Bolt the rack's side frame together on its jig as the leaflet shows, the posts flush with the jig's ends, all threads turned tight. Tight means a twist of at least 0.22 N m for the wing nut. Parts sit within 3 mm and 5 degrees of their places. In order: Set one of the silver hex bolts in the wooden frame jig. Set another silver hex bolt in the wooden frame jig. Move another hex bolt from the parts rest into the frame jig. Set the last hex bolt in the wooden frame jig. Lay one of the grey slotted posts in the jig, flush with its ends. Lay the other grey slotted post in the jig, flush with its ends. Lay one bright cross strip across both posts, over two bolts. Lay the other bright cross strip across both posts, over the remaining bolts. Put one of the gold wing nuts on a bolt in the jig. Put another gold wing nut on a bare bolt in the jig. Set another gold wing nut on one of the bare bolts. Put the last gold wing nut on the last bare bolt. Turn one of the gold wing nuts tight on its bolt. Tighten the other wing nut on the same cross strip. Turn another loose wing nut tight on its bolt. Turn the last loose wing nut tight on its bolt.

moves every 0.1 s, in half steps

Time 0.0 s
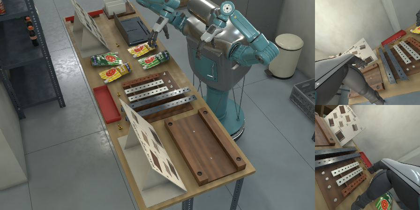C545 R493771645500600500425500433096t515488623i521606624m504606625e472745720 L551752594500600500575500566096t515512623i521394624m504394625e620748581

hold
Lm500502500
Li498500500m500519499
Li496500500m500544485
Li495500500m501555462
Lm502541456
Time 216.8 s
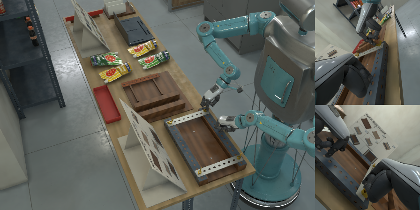C545 R553813554485598492413483454000t521544580i517549625m506544575e554753636 L567819521484598508588518455000t521456580i518453624m506456575e641758452

R502530508 L497522499
R491520500 L500516500
R476512502 L500516500
R464506508e500486516 L502518499
R470500525 L502520499i499497501
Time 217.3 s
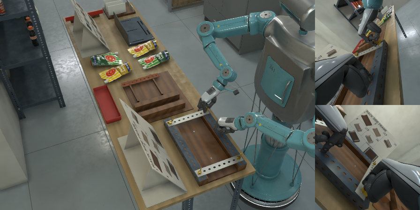C545 R548818556485598492413483454000t521544580i517547624m506544575e555754638 L566821521483598508587519455000t521456580i518455624m506456575e641760453

R486500542i500499500
R507500548i500501500
R524502541 Li499495502
R538502521i500499500
R541502496i500501500e497510481 Li499494502
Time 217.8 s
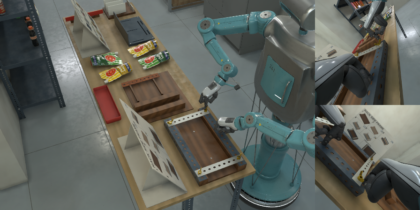C545 R553818565484598492413482454000t521544580i517548625m506544575e557754647 L566821521483598509587519455000t521456580i518455623m506456575e641760453

R530502471i500501500e492510459
R513502457e492510447 Li499494502
R493500452 Li498492502
R475500457i500502501
R461500478
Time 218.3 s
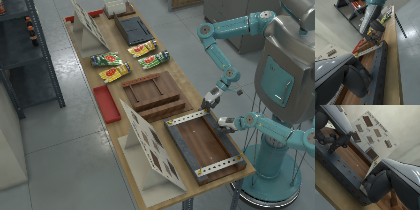C545 R553818555485599492413483454000t521544580i518544623m506544575e555756637 L566821521483598509587519455000t521456580i518455624m506456575e641760453

R458500502i499503501
R467500527i499504501 Li498492503
R483500541i499505502
R505502547e507490544 Li498491503
R523502542i499505501 Li498491503
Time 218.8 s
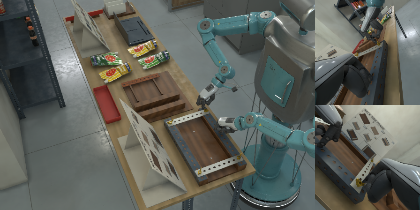C545 R548818562484598491413482454000t521544580i517549625m506544575e556754645 L566821521483598509587519455000t521456580i518454624m506456575e641760453

R536502524
R540504503
R533504478i500499500 Li498490503
R520502460i500499500
R500502453 Li498489503
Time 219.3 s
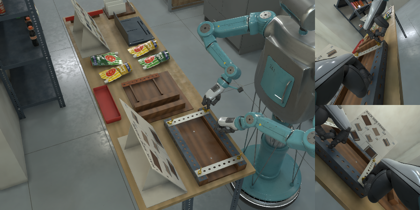C545 R555818560484598492413483454000t521544580i517549625m506544575e556757642 L566821521483598508587519455000t521456580i517454624m506456575e641760453

R482502453i500498499e492496459 L502520499
R464500471
R457502496
R464502521i499504502 Li498489503
R479502538i499505502
